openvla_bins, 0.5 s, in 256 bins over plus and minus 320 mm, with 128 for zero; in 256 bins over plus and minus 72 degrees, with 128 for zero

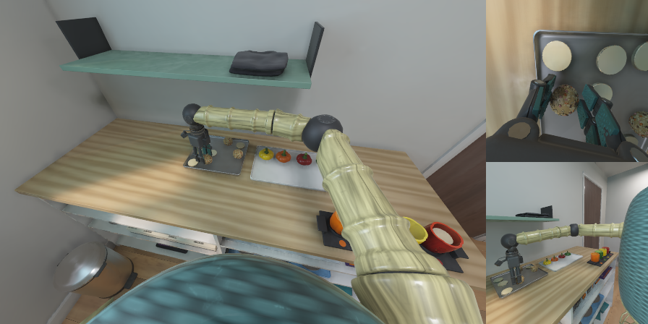R -199 -31 823, 0 70 72, 44 -65 62, 50. Base. Head 11 45. Camera 1436, 0 -70 -71

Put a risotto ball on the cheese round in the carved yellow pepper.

160 127 114 128 128 128 102 128 128 128 128 128
